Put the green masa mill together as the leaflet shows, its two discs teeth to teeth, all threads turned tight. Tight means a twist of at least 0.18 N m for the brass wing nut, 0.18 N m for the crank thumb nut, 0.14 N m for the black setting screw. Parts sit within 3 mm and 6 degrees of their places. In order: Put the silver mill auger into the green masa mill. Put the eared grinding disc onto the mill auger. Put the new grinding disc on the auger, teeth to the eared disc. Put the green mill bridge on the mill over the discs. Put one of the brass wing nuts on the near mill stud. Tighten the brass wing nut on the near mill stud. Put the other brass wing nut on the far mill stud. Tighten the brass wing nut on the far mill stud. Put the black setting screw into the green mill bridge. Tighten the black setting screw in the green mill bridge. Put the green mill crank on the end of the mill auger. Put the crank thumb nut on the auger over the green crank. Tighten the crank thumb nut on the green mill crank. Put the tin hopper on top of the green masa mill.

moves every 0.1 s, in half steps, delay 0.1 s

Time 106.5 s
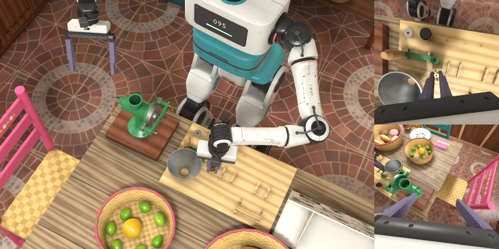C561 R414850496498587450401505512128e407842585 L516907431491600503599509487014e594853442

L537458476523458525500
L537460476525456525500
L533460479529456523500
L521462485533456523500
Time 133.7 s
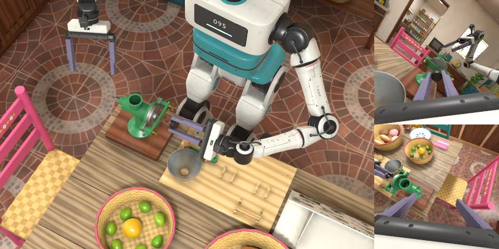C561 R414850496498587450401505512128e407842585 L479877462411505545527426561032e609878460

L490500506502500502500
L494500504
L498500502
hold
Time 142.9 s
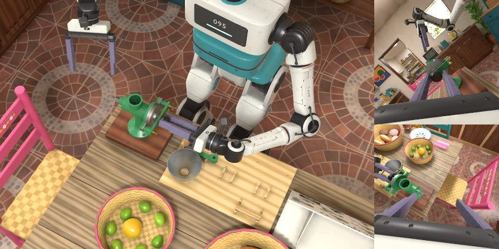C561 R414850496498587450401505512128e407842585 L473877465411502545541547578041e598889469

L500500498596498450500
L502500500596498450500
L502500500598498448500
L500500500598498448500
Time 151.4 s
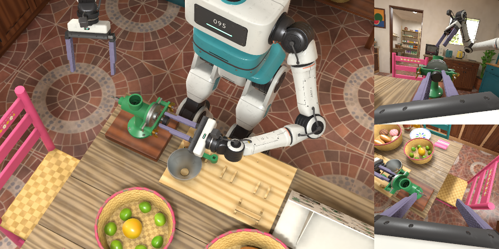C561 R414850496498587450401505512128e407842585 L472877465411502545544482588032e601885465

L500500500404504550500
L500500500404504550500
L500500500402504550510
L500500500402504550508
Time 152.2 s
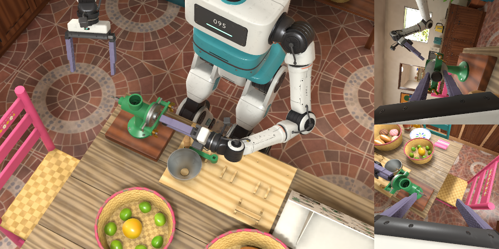C561 R414850496498587450401505512128e407842585 L472877465410501545515595528040e595893474

L500500500
hold
hold
L500500500543498478500
L500500500584498458500
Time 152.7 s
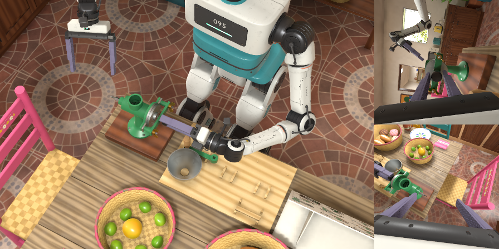C561 R414850496498587450401505512128e407842585 L472877465411502545516595527040e595893473

L500500502596498450500
L500500500596498450500
L500500500598498450500
L500500500598498450500
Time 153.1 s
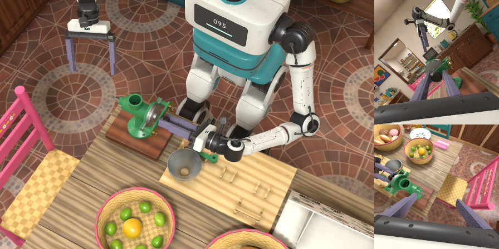C561 R414850496498587450401505512128e407842585 L472877465411502545541548578040e598890469

L500500500598498450500
L500500500598498448500
L500500498598498448500
L500500500598498450500
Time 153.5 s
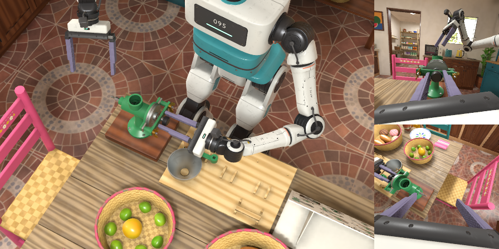C561 R414850496498587450401505512128e407842585 L472877465411502545542466584040e601885465

L500500500598498450500
L500500500596498450460
L500500500596498448500
L502500500584498456500
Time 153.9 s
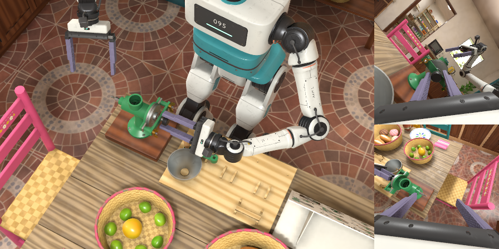C561 R414850496498587450401505512128e407842585 L472877465411502545516407534040e603880460

L502500500514498493500
L500500500443502531500
L500500502408502548500
L500500502402502550500
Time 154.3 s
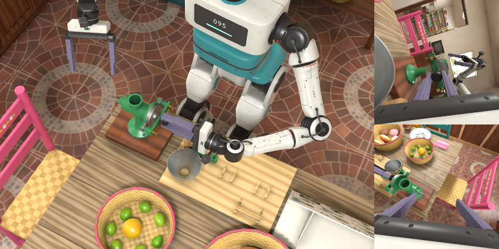C561 R414850496498587450401505512128e407842585 L472877465411502545509403521032e603879459

L500500502402502550500
L500500500402502552500
L500500500402504552500
L500500500402504550500
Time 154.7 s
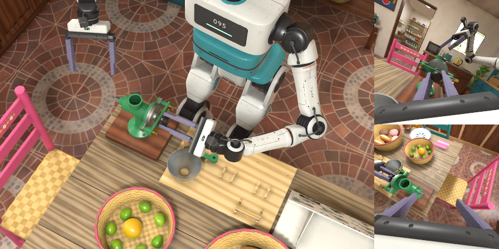C561 R414850496498587450401505512128e407842585 L472877465411502545539452579032e601885464

L500500500402504550500
L500500500402504550500
L500500500404504550500
L500500500402504550510
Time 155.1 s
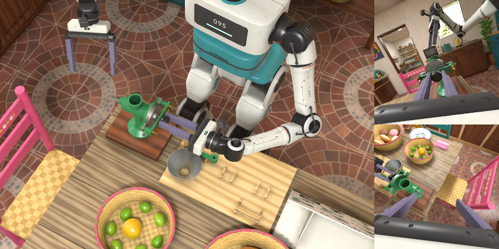C561 R414850496498587450401505512128e407842585 L472877465410502544543534584032e598889469

L500500500402504550509
L498500500408504546500
L498500500443502529500
L500500502
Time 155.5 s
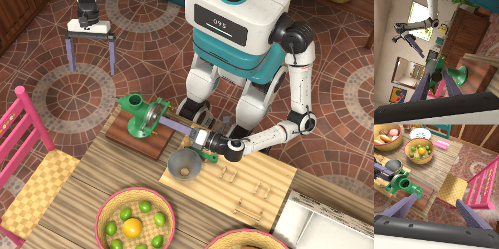C561 R414850496498587450401505512128e407842585 L472877465411502545520591535041e595893473

hold
hold
hold
L500500500498500500500
hold
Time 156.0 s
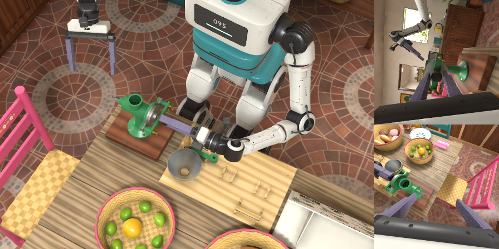C561 R414850496498587450401505512128e407842585 L472877465411502545516595527041e594893474

L500500500500500500500
hold
L500500500508500496500
L500500500541500478500
L500500500578498459500
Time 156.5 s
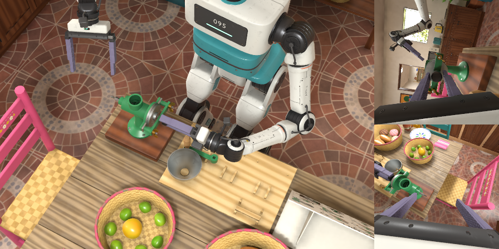C561 R414850496498587450401505512128e407842585 L472877465411502545517594529041e595893474

L500500500594498452500
L500500500598498450500
L500500500598498450500
L500500500598498450500
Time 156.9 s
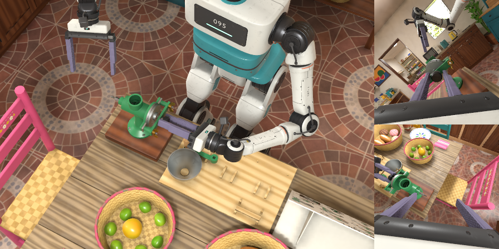C561 R414850496498587450401505512128e407842585 L472877465411502545541547578041e597890470

L500500500598498448500
L500500500598498448500
L500500500598498450500
L500500500598498450500
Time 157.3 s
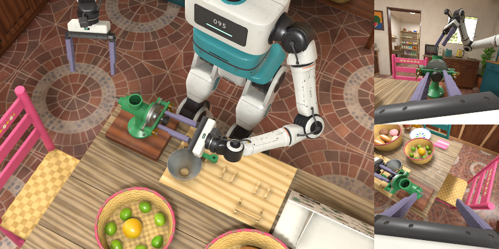C561 R414850496498587450401505512128e407842585 L472877465411502545542466584041e600885465

L500500500598498450500
L500500498596498448460
L502500500596498448500
L502500500584498456500
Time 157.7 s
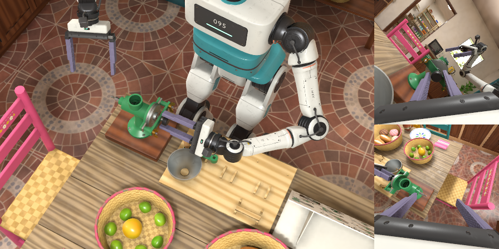C561 R414850496498587450401505512128e407842585 L472877465411502546516407534041e602880460

L500500500516498493500
L498500500441500531500
L498500500408502548500
L500500500402502552500
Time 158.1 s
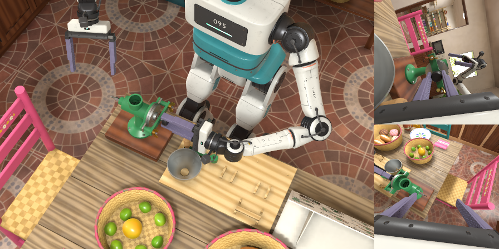C561 R414850496498587450401505512128e407842585 L472877465411502545509403521033e603879460

L498500500400502552500
L498500500400502552500
L498500500402504550500
L500500500404504550500
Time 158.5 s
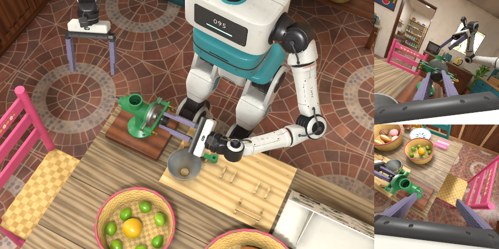C561 R414850496498587450401505512128e407842585 L472877465411502545538453579032e601885465

L500500500402504552500
L500500502402504552500
L498500502402504552500
L498500502402504550510
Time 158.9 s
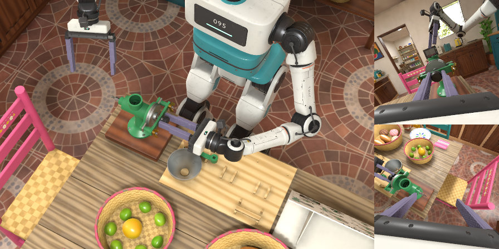C561 R414850496498587450401505512128e407842585 L472877465410502544542533584032e598890470

L500500502402504550508
L500500502408504546500
L500500502443504527500
L500500500480502509500
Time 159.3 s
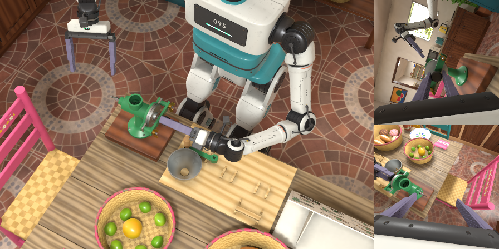C561 R414850496498587450401505512128e407842585 L472877465410502544519592535043e595893474

hold
L500500500
hold
hold
L500500500543500478500
